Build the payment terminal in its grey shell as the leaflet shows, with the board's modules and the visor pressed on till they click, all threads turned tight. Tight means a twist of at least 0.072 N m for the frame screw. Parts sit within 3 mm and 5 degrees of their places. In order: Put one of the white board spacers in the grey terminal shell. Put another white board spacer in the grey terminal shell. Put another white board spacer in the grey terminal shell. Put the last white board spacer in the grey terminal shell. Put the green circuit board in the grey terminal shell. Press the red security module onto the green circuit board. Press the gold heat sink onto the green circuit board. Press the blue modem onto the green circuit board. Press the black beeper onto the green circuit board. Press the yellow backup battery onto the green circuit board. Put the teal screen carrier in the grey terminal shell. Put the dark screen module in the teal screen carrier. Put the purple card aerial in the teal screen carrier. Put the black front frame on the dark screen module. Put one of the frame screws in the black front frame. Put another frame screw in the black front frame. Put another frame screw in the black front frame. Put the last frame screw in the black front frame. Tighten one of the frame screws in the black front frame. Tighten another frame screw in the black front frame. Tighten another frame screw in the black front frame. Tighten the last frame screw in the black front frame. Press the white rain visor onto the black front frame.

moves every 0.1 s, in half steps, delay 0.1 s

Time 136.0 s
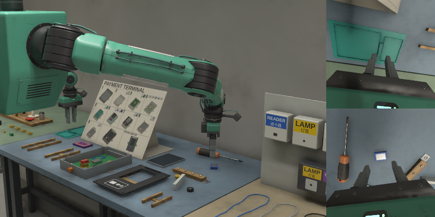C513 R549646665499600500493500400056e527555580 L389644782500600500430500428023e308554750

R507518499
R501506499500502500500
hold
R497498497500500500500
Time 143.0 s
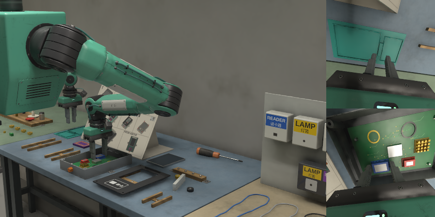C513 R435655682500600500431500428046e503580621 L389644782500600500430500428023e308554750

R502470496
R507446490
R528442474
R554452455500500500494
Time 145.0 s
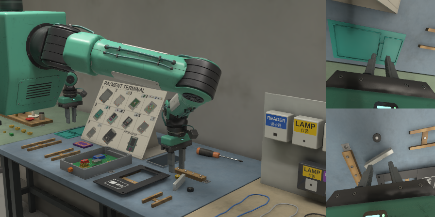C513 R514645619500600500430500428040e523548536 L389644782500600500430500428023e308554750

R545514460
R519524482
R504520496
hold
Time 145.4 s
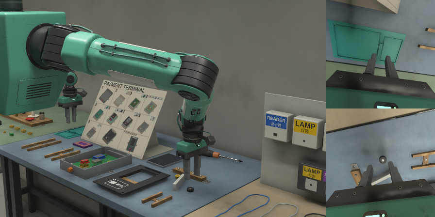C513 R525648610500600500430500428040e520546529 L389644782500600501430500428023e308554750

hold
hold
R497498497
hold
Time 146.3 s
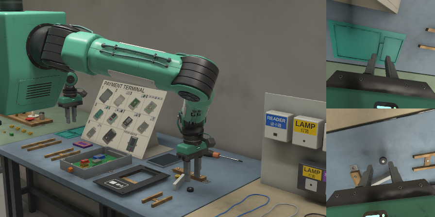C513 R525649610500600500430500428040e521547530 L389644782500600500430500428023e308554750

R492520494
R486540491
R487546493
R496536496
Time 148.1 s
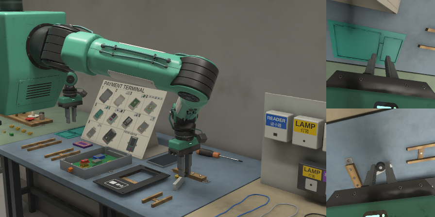C513 R517644613500600500430500428022e520547529 L389644782500600501430500428023e308554750

R395494558e523524569
R392498558
R394496556
R395496555
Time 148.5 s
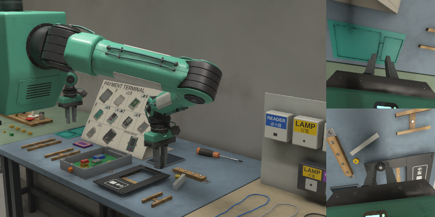C513 R495643625500600499430499428022e525551542 L389644782500600500430500428023e309554750

R394496556
R392498558
R392498558503498500500e495544614
R395496558
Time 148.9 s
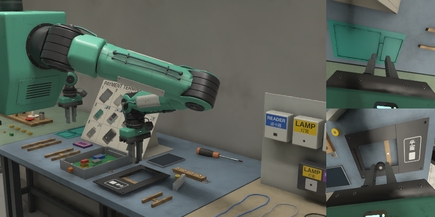C513 R473642637500600499431500428022e526561562 L389644782500600500430500428023e308554750

R394496556
R395496555
R397498554
R404502552
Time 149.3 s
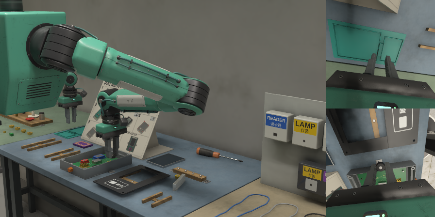C513 R450642649500600500431500428022e522571587 L389644782500600500430500428023e308554750

R422518540
R450534525
R479544509500500500500
R494542500
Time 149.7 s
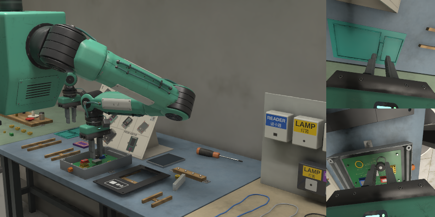C513 R436647657500600500431500427022e512579604 L389644782500600500430500428023e308554750

R500526497
hold
hold
hold
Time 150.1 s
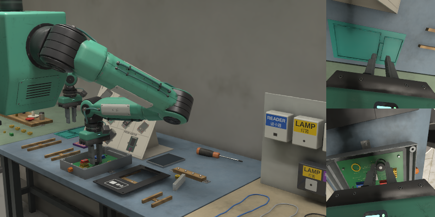C513 R436651657500600500431500427022e511582604 L389644782500600500430500428023e308554750

hold
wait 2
R503498497
hold
hold
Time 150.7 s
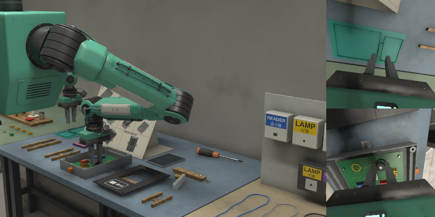C513 R436651657500600500431500427022e511582604 L389644782500600500430500428023e308554750

hold
R496504498
R494508500500502500500
R497508500
R500506497
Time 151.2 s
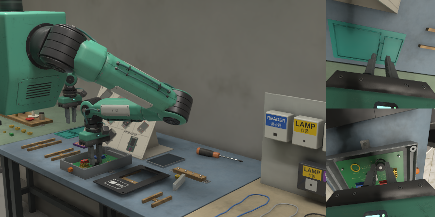C513 R435652658500600500431500428022e510583604 L389644782500600500430500428023e308554750

R502508496
R503508494e503496500
R502510496
R500512497
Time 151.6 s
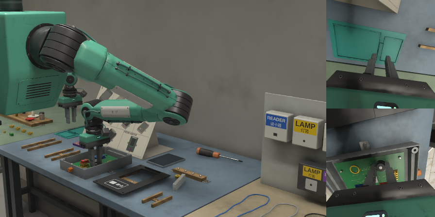C513 R436654657500600500431500428022e510583604 L389644782500600500430500428023e308554750

R499514499
R499522499
R500524497
R499520499
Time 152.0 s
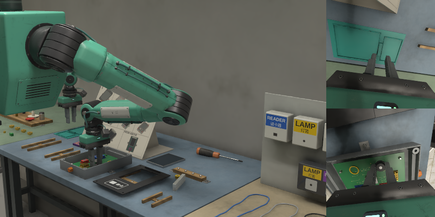C513 R436655657501600500431500428022e510583604 L389644782500600501430500428023e309554750

R500514497
R500506497
R500502497
R499498499
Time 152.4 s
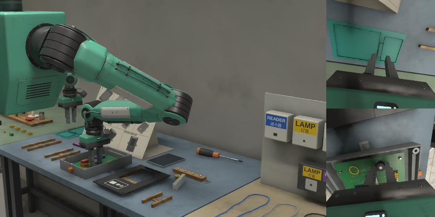C513 R436655657500600500431500428022e510583604 L389644782500600500430500428023e309555750

hold
hold
hold
R500498497500500500510
R500498497500500500508
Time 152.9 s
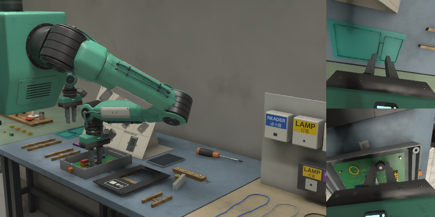C513 R436655657500600500431500428022e510583604 L389644782500600500430500428023e308554750

hold
hold
R500484497
R502458496
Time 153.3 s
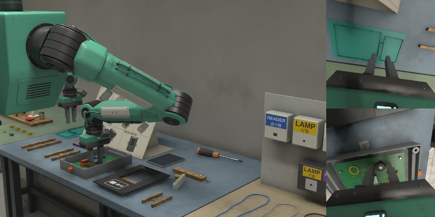C513 R436655657500600500431500428030e510583604 L389644782500600500430500428023e308554750

R516436493501498501500
R536430488500496500500
R566446482500494500506
R596474476500490500500
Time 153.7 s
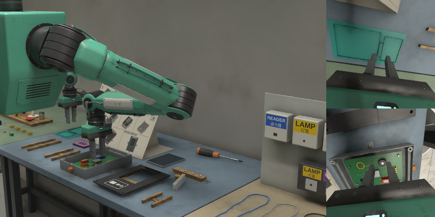C513 R439643657500600500432500427030e514577602 L389644782500600500430500428023e308554750

R615496471500490500500
R621506468500488500500
R621508468500488500500e530450409
R620508470500488500500
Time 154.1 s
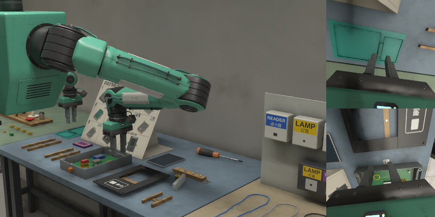C513 R462641651500600500437500422036e524567584 L389644782500600500430500428023e308554750

R618508471499490499500
R620508470499490499500
R620508470500488500500
R620508470500488500500
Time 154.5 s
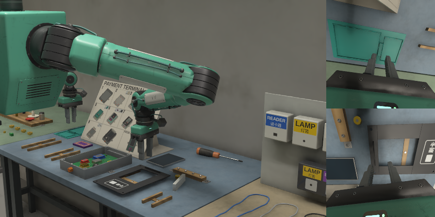C513 R487643646500600500444500417036e527558567 L389644782500600500430500428023e308554750

R610508471501490499500
R594506474501492499500
R567512484500494500500e500490486
R536522491500496500500e501498504
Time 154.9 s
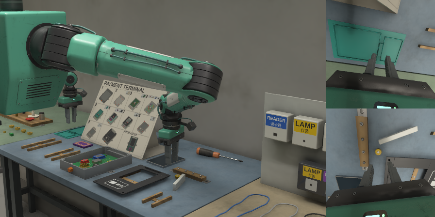C513 R510645640500600500450500413036e527554556 L389644782500600500430500428023e308554750

R513522496
R501512499
hold
R497500497
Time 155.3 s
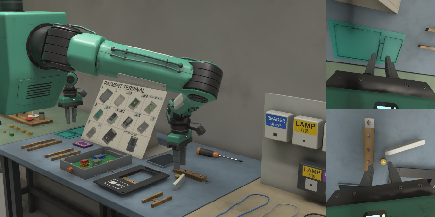C513 R515649639500600500451500413036e527553556 L389644782500600500430500428023e308554750

hold
hold
R499498499
R497498500
hold
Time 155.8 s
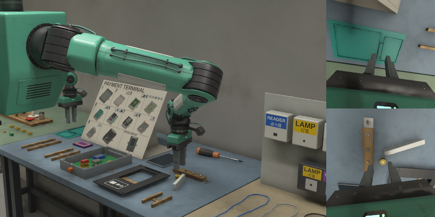C513 R515649639500600500451500413036e527553556 L389644782500600500430500428023e308554750

hold
hold
R494504497500482500500
R492512494500466500500
R490522493500462500500
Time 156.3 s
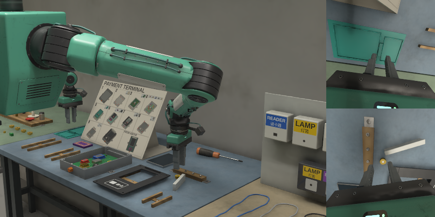C513 R515649639500600500455500411036e527554556 L389644782500600500430500428023e308554750

R492530494500470500500
R494534497500482500500
R499534499
R500522497
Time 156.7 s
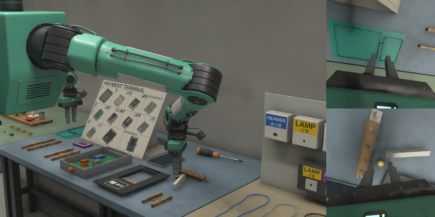C513 R513655638500600500476500403036e527556557 L389644782500600500430500428023e308554750

R500508497501500499464
R499498499
hold
hold
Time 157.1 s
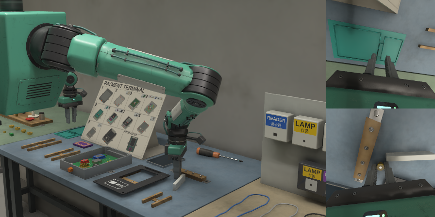C513 R513658638500600500476500403019e527557558 L389644782500600500430500428023e308554750

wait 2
R499494499
R499474499
R494450500
R477432508
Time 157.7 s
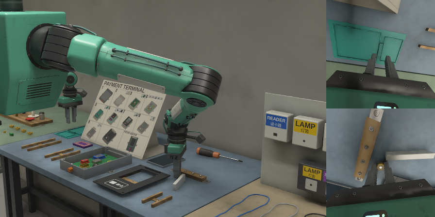C513 R513656639500600501476501403018e527556557 L389644782500600500430500428023e308554750

R456430520
R425450535e507492545
R405476545
R397490551
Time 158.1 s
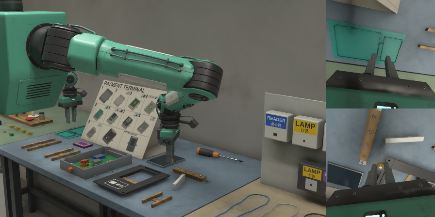C513 R504644643500600501476501403018e528553560 L389644782500600501430500428023e308554750

R394494551
R392496549
R394496551
R391496551
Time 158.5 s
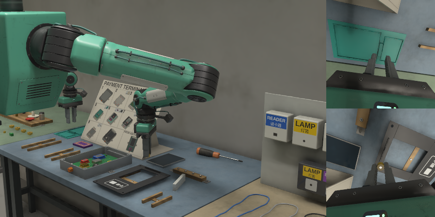C513 R482642654500600500476500403018e527558577 L389644782500600500430500428023e308554750

R392496552e473526605
R395496549
R404500547
R425516535
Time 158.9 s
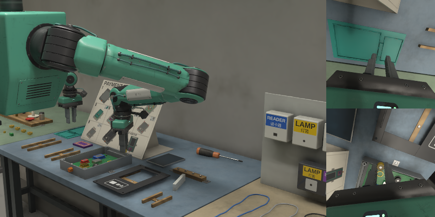C513 R460642665500600500476500403018e521564598 L389644782500600500430500428023e308554750

R450534523
R477544508
R494540500
R502526496
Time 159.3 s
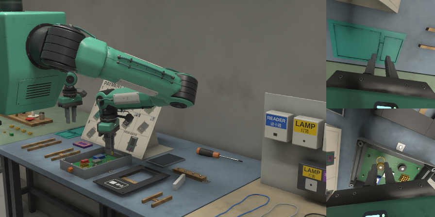C513 R448648671500600500476500403018e515571609 L389644782500600500430500428023e308554750

hold
hold
hold
hold
R500498497
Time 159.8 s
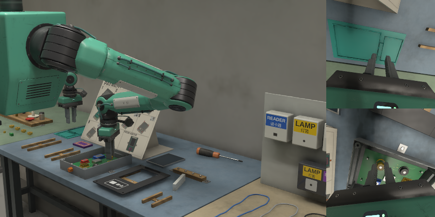C513 R448651670500600500476500403018e514573609 L389644782500600500430500428023e308554750

hold
R500498497
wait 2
R499502499 L504526496
R497508497 L507554496
R497510497 L504560496
R499508499 L500544497
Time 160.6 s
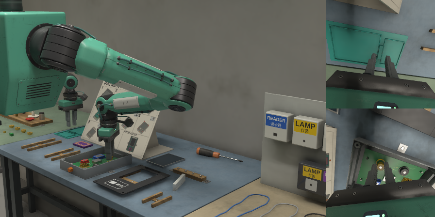C513 R448652670500600500476500403018e514573609 L390650782500600500430500428023e311557750

R500506497 L500524497
R503506494
R504510496
R503512497
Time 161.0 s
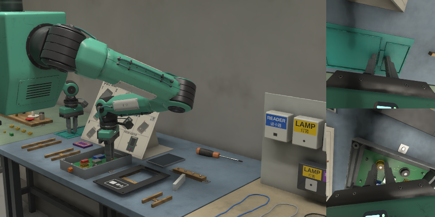C513 R448654670500600500476500403018e514574608 L390656782500600500430500428023e312560750

R499516499
R499520499
R499522499
R499520499
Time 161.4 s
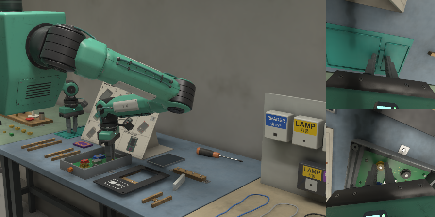C513 R448655670500600500476500403018e513574608 L390656782500600501430500428023e313560750

R499514499
R499506499 L501498499
R499502499
R499498499
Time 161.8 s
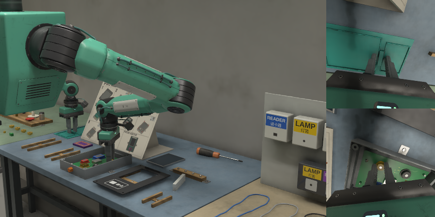C513 R448655670500600500476500403018e513574609 L390656782500600500430500428023e313560750

hold
hold
R500498497500500500510 L500496497500498500477
R500498497500500500508
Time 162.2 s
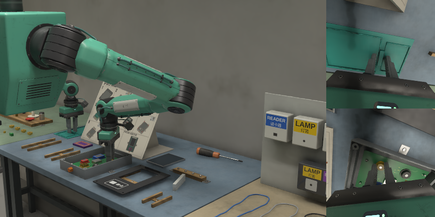C513 R448655670500600500476500403018e513575609 L390656782500600500430500428023e312560750

L500498497500500500500
R500498497
R500494497 L500494497
R500468497 L497470494
